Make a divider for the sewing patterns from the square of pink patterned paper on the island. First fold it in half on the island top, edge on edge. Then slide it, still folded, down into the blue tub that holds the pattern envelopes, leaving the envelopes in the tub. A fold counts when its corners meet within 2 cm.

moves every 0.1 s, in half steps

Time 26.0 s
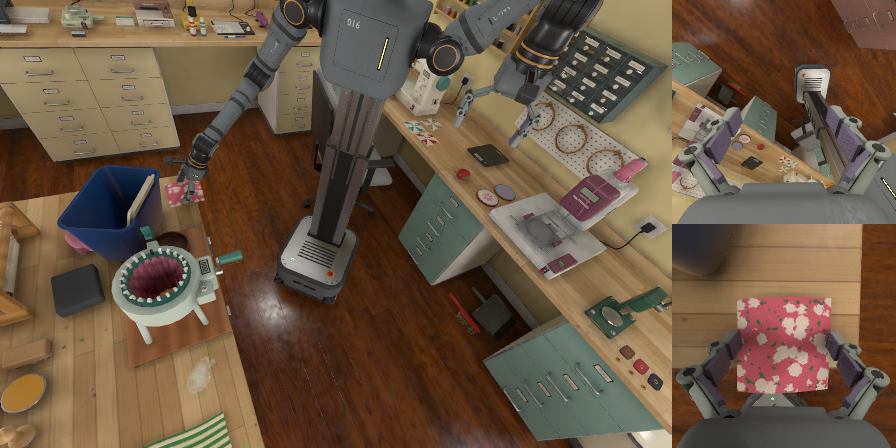C550 R394722447455587479458500591106e455639524 L591578383500600500406500533106e627511455

R501504502500500500490
R503502505500500500490
R502502507500502500490
R500504506501502498490
R500504506501502498490
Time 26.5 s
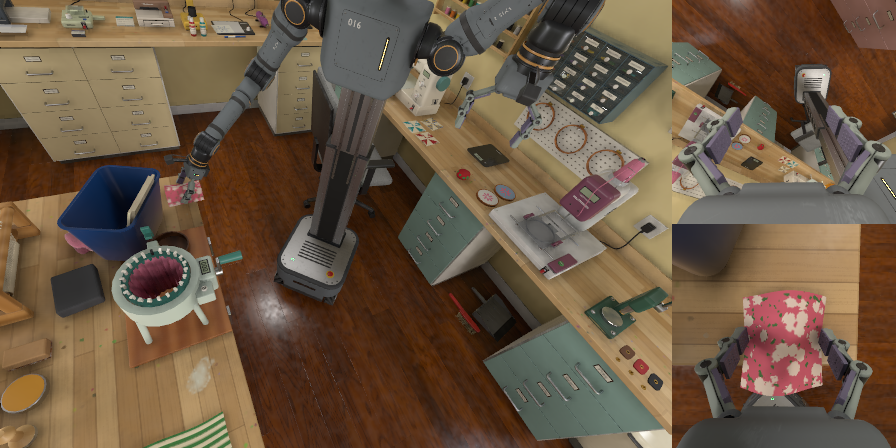C550 R395720447454586479458500591089e455638525 L592578383500600500406500533106e627511455

R500506508
R502506507500500500490
R502504507
R502504507
R502504507
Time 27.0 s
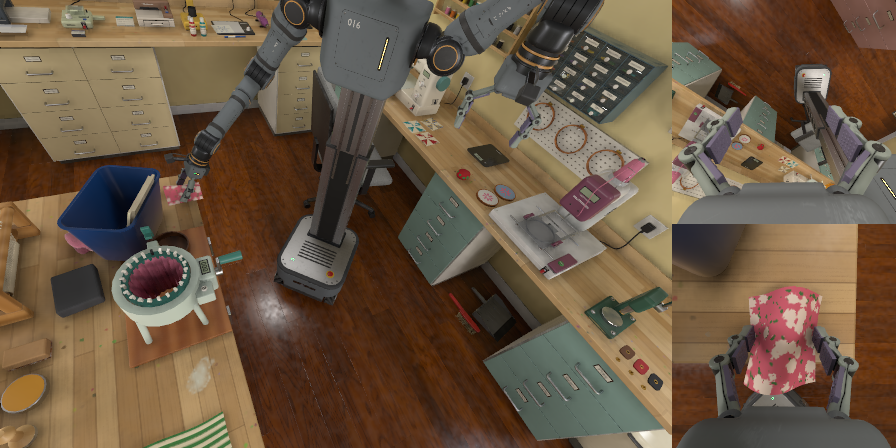C550 R395720447454586479458500591077e454638526 L591578383500600500406500533106e627511455

hold
R502502507
hold
hold
hold
R503502505501500498494
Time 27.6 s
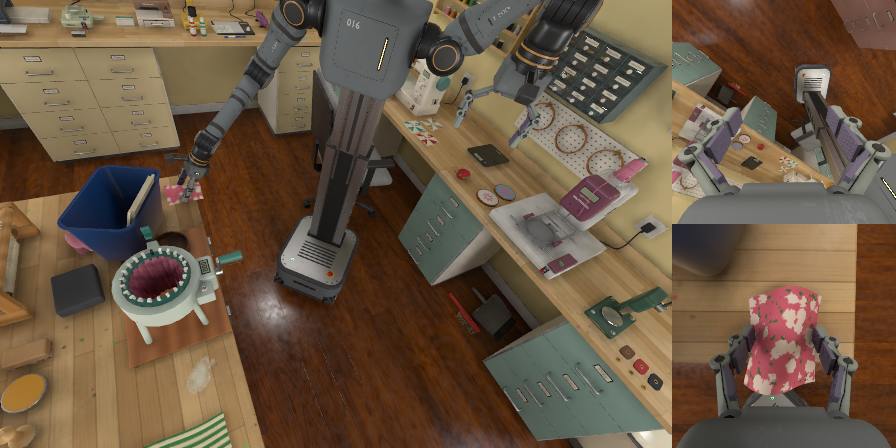C550 R395719447454586479458500591076e454638527 L591578383500600500406500533106e627511455

R503500505501500498490
R503498505
R503496505500502500490
R503494505500502500491
R501492504
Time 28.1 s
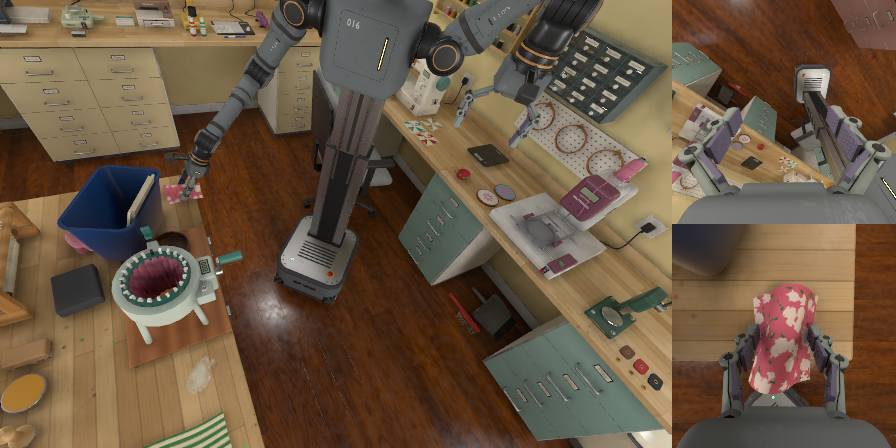C550 R396719448454586479458500591061e454637527 L591578383500600500406500533106e627511455

R501490504
R501488504
R501490502
hold
hold
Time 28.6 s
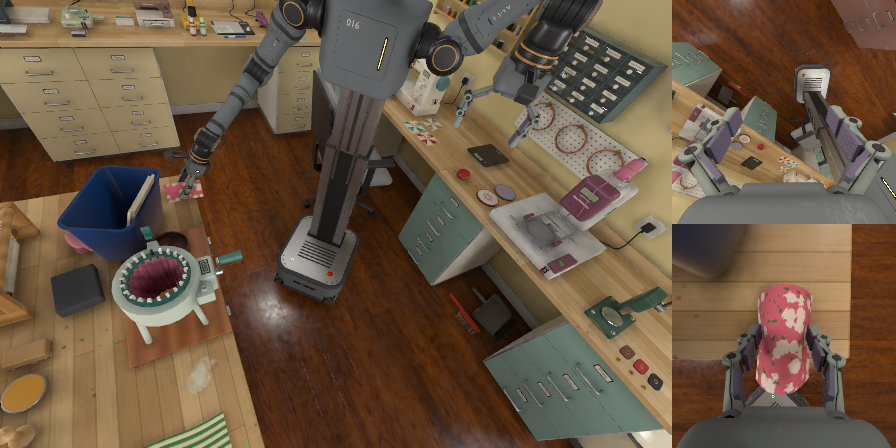C550 R396717448454586479458500591061e453637528 L591578383500600500406500533106e627511455

hold
hold
R501496502500500500495
R501492502500500500490
R501490502500500500490
R501488502500500500490
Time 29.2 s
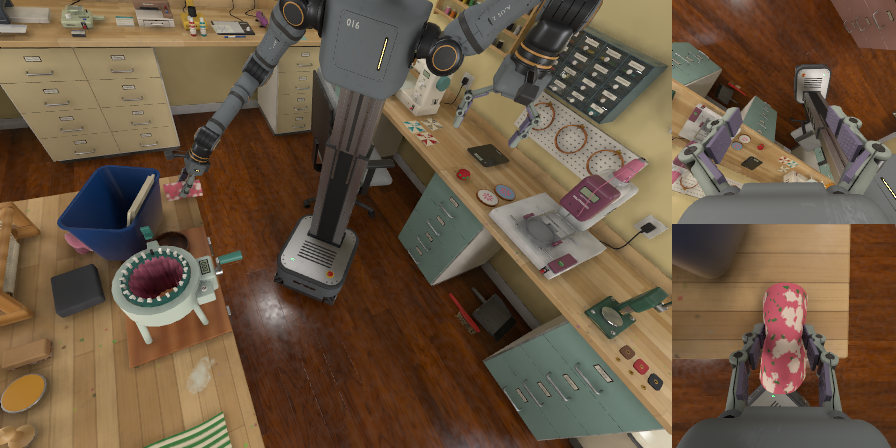C550 R396716448454587479458500591049e453636529 L591578383500600500406500533106e627511455

R504490501500500500490
R504492501500500500490
R501496502500500500490
R501500502500500500490
R501500502500500500490
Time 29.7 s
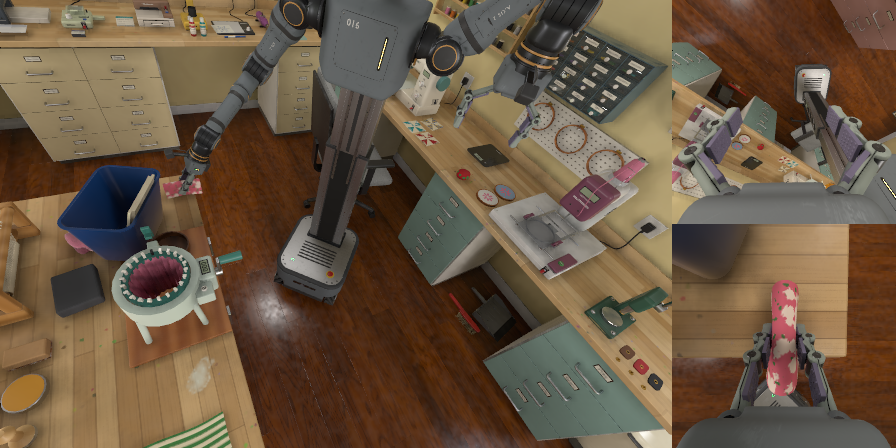C550 R396716448454587479458500591027e453636529 L591578383500600500406500533106e627511455

R501500502500500500490
R501498502500500500490
R501498502500500500491
R501498502500500500493
hold
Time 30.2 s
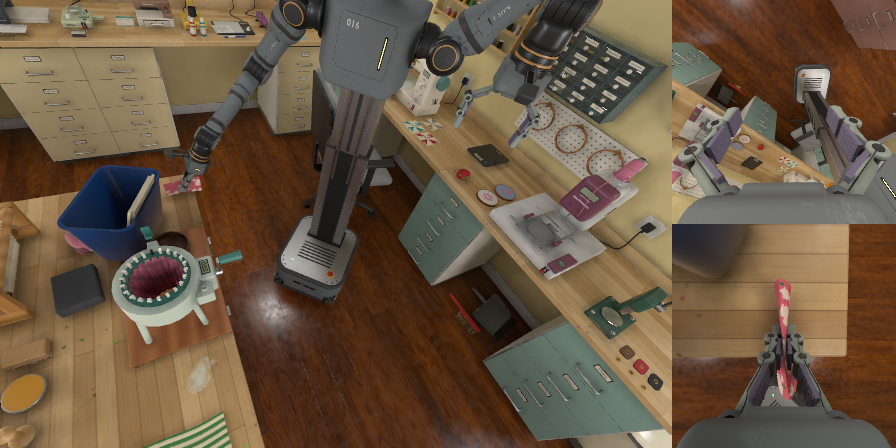C550 R396716448454587479458500591004e453636529 L591578383500600500406500533106e627511455

R500498500500500500495
hold
hold
hold
hold
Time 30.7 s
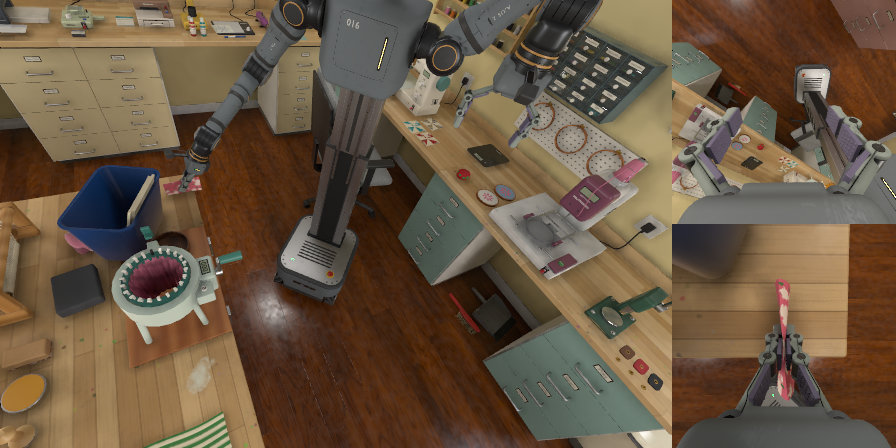C550 R396716448455587479458500591001e453636529 L591578383500600500406500533106e627511455

R501498502500500500540
R501498502500500500540
R501498502500500500540
R501498502500500500540
R501498502500500500540
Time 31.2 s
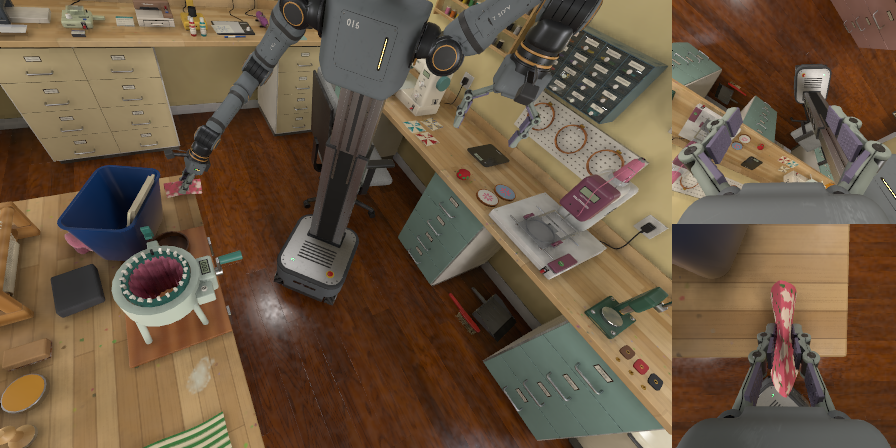C550 R396716448455587479458500591026e453636529 L591578383500600500406500533106e627511455

R501498502500500500540
R501498502500500500540
R502498501500500500529
hold
hold
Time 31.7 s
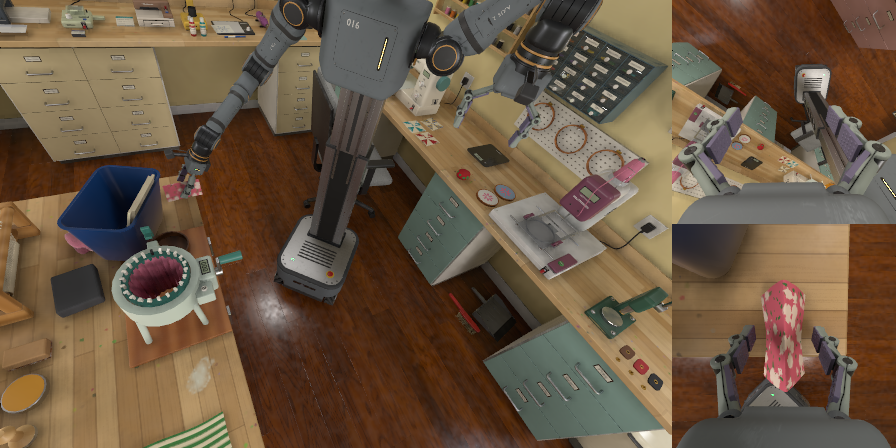C550 R396716448455587480458500591076e453636529 L591578383500600500406500533106e627511455

R501492502498500499492
R505482504498498499500
R510470507500498500484
R512464508500496500500
R512466508
